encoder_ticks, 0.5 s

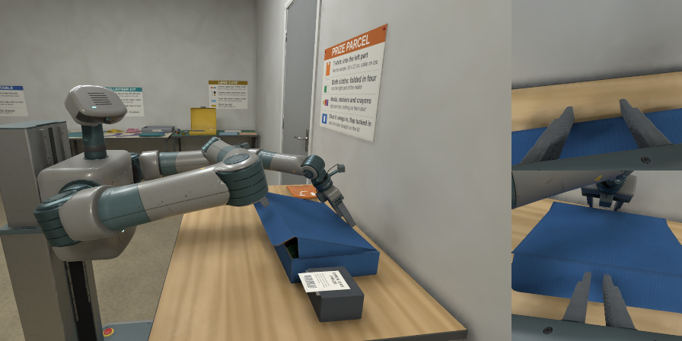R joints 105 14 -86 120 -115 99 101, 591 30 933, 67 3 -74, 5 -100 0, 21. L joints 94 6 -92 51 -113 68 53, 915 47 844, 58 3 -81, 5 -100 0, 79. Torso joints 500. Base. Camera 437 -907 1302, 12 96 -26, 99 -12 1
3238,2206,1066,3415,734,3169,3197,21,3122,2117,1000,2625,759,2823,2648,79,500,0,0,2048

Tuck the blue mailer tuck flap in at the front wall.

3268,2230,1046,3421,764,3131,3030,37,3119,2115,999,2622,761,2823,2645,79,499,0,0,2048
